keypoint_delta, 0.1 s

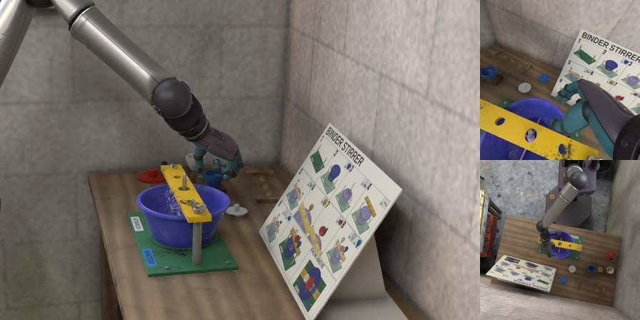R -31 576 1607, -10 94 33, 96 1 27, 38, tips 15 21 124, 23 73 126, 6 73 125, -10 41 66, -21 39 60. Base. Camera 746, 1 32 95, 100 -4 0

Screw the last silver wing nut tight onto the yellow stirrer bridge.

R511522561465488491455487532t500500500i500500500m500500500r500500499l500500500 B500500500
